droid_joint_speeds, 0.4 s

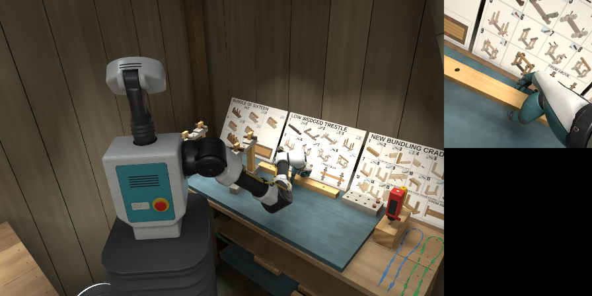R joints 15 41 71 29 -52 41, 504 -571 45, 18 18 -97, 72 -70 0, 52, tips 15 13 124, 24 80 125, 6 80 125, -10 40 66, -21 39 60. Torso joints 421. Base. Camera -856 -235 960, 88 1 -47, -2 -100 -7

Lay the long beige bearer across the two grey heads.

[0.00, 0.00, 0.00, 0.00, 0.00, 0.00, 0.60, 0.000, 0.018, 0.000, -0.001, -0.018, 0.000, 0.000, -0.019, 0.000, 0.000, 0.000, 0.000, 0.000, 0.000, 0.000, 0.000, 0.000, 0.000, 0.000]
